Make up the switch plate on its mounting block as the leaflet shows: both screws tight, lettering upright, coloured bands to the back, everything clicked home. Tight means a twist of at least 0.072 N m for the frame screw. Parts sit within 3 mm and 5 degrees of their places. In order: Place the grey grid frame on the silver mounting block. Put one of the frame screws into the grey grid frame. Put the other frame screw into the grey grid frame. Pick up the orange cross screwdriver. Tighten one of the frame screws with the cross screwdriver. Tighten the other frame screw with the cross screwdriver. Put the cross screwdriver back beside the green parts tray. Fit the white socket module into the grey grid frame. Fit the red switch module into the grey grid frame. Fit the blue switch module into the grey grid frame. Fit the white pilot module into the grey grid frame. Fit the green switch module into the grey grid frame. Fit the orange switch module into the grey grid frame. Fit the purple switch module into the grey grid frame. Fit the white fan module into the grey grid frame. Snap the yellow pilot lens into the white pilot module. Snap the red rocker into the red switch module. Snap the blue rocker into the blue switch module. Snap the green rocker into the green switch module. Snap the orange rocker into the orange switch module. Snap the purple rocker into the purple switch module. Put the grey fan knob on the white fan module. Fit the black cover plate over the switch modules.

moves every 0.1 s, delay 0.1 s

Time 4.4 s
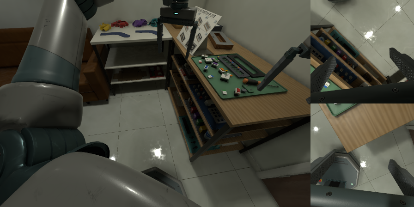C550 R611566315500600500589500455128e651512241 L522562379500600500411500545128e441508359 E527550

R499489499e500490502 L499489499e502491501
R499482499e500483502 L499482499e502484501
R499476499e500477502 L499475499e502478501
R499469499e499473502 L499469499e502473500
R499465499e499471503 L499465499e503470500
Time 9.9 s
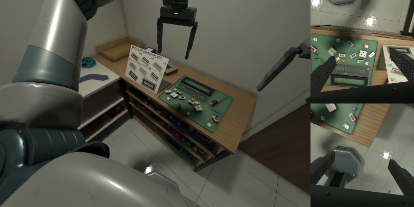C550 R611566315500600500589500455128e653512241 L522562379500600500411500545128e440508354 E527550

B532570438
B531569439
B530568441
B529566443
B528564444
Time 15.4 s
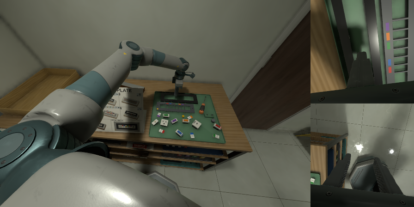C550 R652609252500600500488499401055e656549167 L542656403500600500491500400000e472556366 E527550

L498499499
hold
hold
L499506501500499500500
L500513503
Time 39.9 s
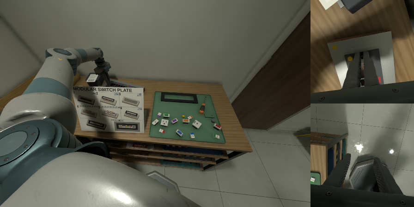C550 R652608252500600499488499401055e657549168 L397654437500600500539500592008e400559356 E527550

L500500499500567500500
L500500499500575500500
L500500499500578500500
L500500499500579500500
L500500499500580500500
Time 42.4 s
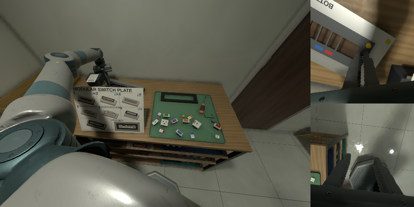C550 R652609252500600500488499401055e657549168 L397654437500600500405500469008e398563354 E527550

hold
hold
L500500498499499500511
hold
hold
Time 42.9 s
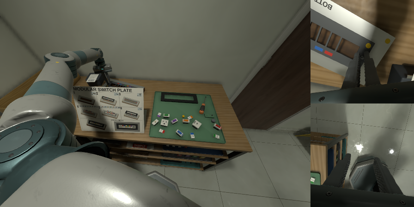C550 R652609252500600499488499401055e657549168 L397654436500600500404500471019e399563355 E527550

hold
L500495499
L500485499
L508476496
L528473488
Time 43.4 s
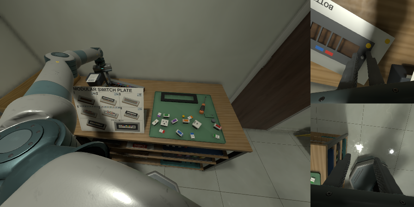C550 R652609252500600499488499401055e657549167 L398651436500600500405500470019e398561354 E527550

L550477479
L568485472
L579491468500500500506
L583496466e500490500
L585498466e510491507
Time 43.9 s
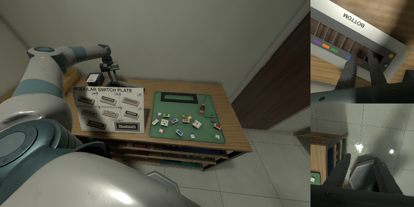C550 R652609252500600499488499401055e657549168 L422646427499600500405499470025e392555351 E527550

L585498466
L585499465
L585499466
L584499465
L585499466e538498519
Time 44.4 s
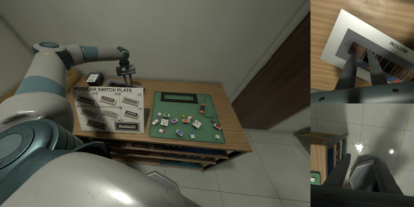C550 R652608252500600499488499401055e657549168 L452645416499600500405499470025e397553354 E527550

L585499466e543497520
L585499466
L584499466
L584499466
L584499466
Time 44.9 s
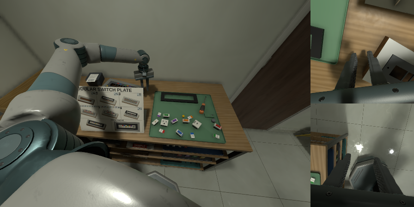C550 R652608252500600499488499401055e656549168 L484645404499600500405499470025e412552362 E527550

L584500466e564502515
L584499466e566501512
L584499466e570501510
Re501500502 L584499466e573503506
L583499466e574504502
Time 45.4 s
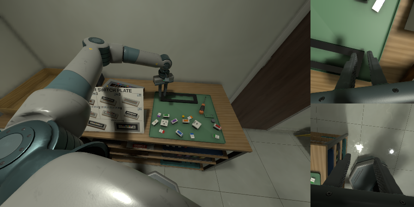C550 R652608252500600499488499401055e656549168 L520645390500600500405499470025e442552368 E527550

L584498467
L583499467
L583500467
L583499466
L584499466
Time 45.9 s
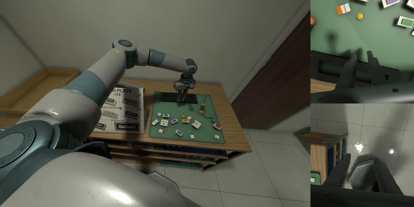C550 R652610252500600499488499401055e656549167 L550646379499600499405499470025e466555367 E527550

L584499466
L583499466
L583500466
L582504467
L578513469
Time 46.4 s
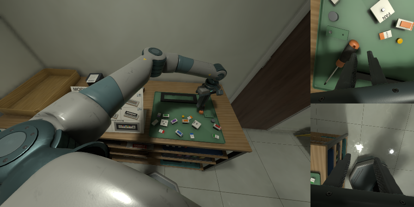C550 R652610252500600499488499401055e656549168 L582646366499600499405499470025e497559357 E527550

L566522473
L544530481
L524529489
L508521496
hold
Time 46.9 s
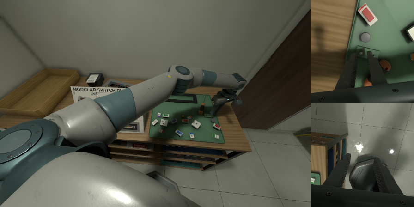C550 R651610252500600500488499401055e655549168 L603656358499600499405499470025e523569336 E527550

hold
hold
hold
hold
hold
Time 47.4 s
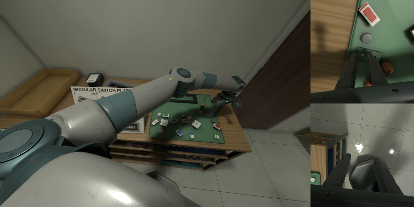C550 R652609252500600500488500401055e656549168 L604658358500600499405500470025e524569336 E527550

L497499500
L496499500
hold
L496498500
hold
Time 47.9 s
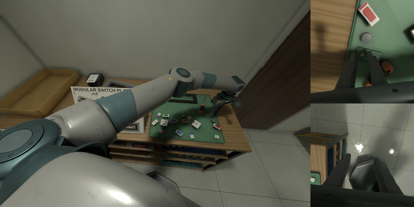C550 R652609252500600500488499401055e656549168 L603658358500600500405500470025e523569336 E527550

hold
hold
L499500499
L499508500
L499517500
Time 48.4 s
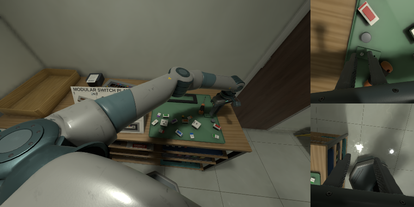C550 R652609252500600500488499401055e656549168 L603658358500600500405500470025e523569337 E527550

L499518500
L499513500
L499506499
hold
hold
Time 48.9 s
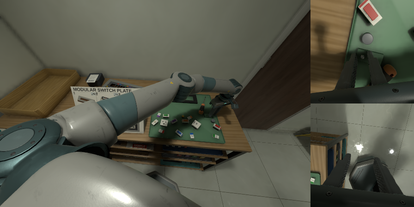C550 R652610252500600500488499401055e656549168 L604663359500600499405500470025e525573334 E527550

L498499499501500499475
hold
hold
hold
hold
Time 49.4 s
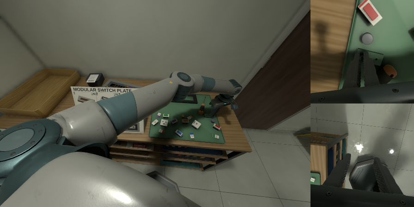C550 R652609252500600500488499401055e656549168 L604663359501600500405501470008e524573334 E527550

hold
L498488499
L496476500500498500500
L488460503500489500500
L475450508499477500500
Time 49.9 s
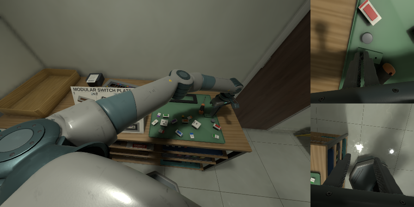C550 R652610252500600500488499401055e656549168 L603660359501600501405501469008e523571336 E527550

L456455516499465500500
L438466523499458500500e441468549
L425481527499453500500e430476549
L419490529499451500500
L416496529499450501500
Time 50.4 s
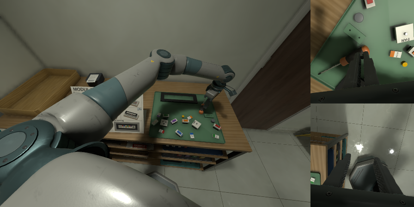C550 R652609252500600500488500401055e656549168 L585646366501600501430501429008e505558352 E527550

L416498530499450501500
L416499530499450501500
L417500531499450500500
L417500531499450500500
L417500531500450500500
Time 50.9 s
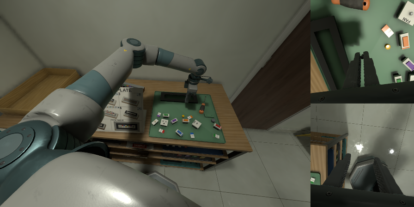C550 R652608252499600500488500401055e656549168 L554644378500600501489501401008e475553365 E527550

L417499530500450501500e431492508
L417499530500450501500
L418499530499450501500
L418499530500450500500
L418499531500451500500
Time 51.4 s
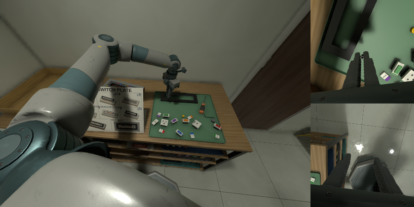C550 R652608252500600500488500401055e656549168 L522644390500600500554500416008e447551368 E527550

L417499530500451500500
L417500531500451500500e440499489
L417500530500450500500e444498487
L418500531500450501500e448499485
L418500530500451501500e452500484
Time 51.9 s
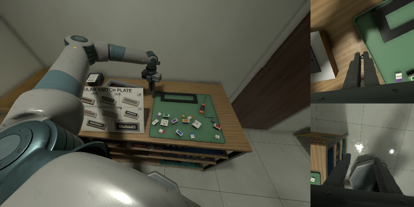C550 R652609252500600500488500401055e656549167 L488645403500600500596500473008e417550363 E527550

L420502530500452501500e458502485
L425504528500455500500e464503486
L442510521500465500500
L460515514500476500500
L479514507500487501500
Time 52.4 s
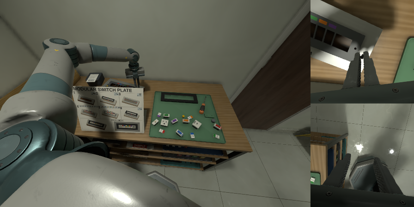C550 R652608252500600500488500401055e657549168 L462647413500600499596500527008e404551358 E527550

hold
hold
hold
L499499499501500500500
hold
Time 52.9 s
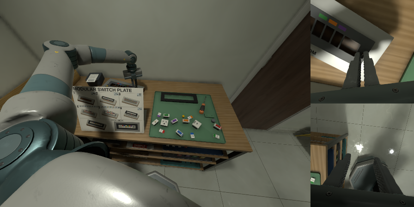C550 R652609252500600500488499401055e656549168 L460650414499600499595501533008e403552358 E527550

hold
hold
hold
hold
L500499499
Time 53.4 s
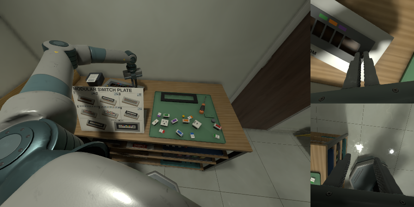C550 R652609252500600500488499401055e657549168 L460650414499600500595501533008e403552358 E527550

L501499499
hold
hold
hold
hold
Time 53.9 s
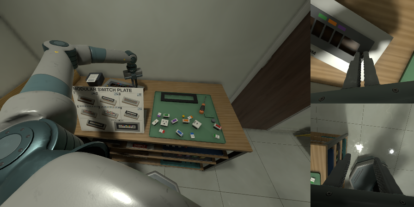C550 R652609252500600500488499401055e657549168 L460650414499600500595501532008e403552358 E527550

L499500499
L499502500
L499504500
L499505500
L499506499
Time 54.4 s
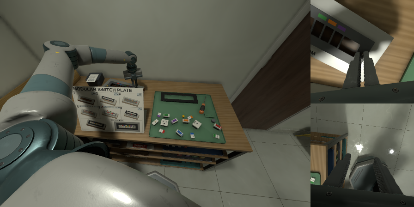C550 R652609252500600500488499401055e657549168 L460651414499600500595500533008e404553358 E527550

L499507499
L500507499
L500507499
L500505499
hold
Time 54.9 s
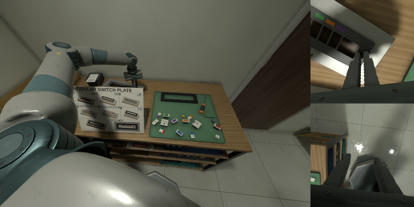C550 R652609252500600500488499401055e657549168 L460654414500600500595500532008e404554358 E527550

hold
L500501499500524499500
L500500499500547499500
L500500499500567500500e502501501
L500500499500576500500
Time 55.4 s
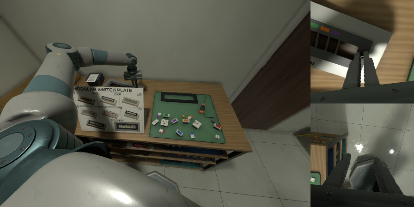C550 R652609252500600500488500401055e657549168 L460654414500600500600500507008e404555358 E527550

L500500499500579500500
L500500499500580500500
L500500499500579500500
L500500499500580500500e502501501
L500500499499580500500
